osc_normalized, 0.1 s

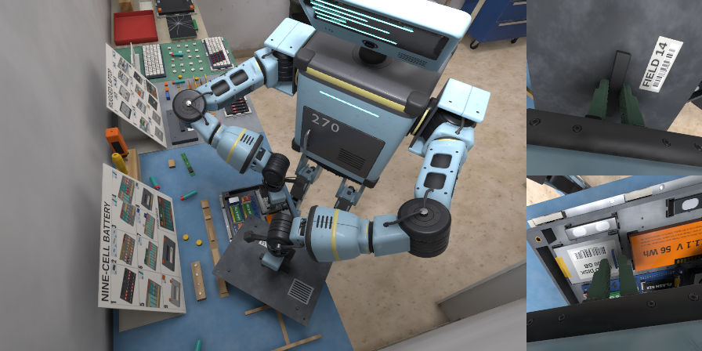R 280 -109 67, 0 0 -100, 65 76 0, 13. L 471 21 109, 1 0 -100, -100 -9 -1, 18. Base. Camera 781 131 988, -51 -29 -81, -55 84 5

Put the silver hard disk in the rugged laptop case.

[0.004, -0.061, 0.148, 0.000, 0.000, 0.000, 0.60, 0.000, 0.000, 0.000, 0.000, 0.000, 0.000, 1.00, 0.000, 0.000, 0.000]
